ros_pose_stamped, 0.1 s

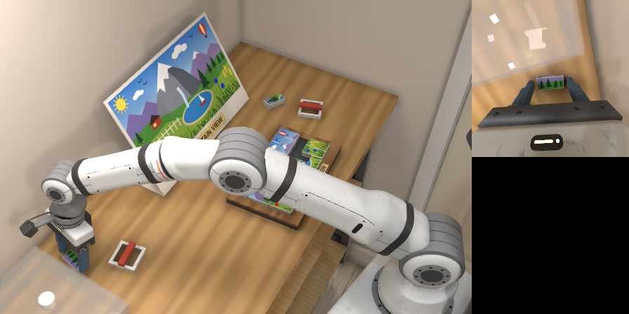R 673 397 27, 0 15 -99, 100 -5 0, 67. Base. Camera -88 724 1136, 45 -52 -73, -75 -66 0
pose: {position: {x: 0.6734, y: 0.3966, z: 0.0272}, orientation: {x: -0.723, y: -0.687, z: -0.052, w: 0.052}}
gripper: {position: 0.0666}
base: {forward: 0.0000, left: 0.0000, turn_left: 0.000}

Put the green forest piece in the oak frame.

pose: {position: {x: 0.6738, y: 0.3966, z: 0.0238}, orientation: {x: -0.722, y: -0.687, z: -0.053, w: 0.052}}
base: {forward: 0.0002, left: 0.0000, turn_left: 0.000}
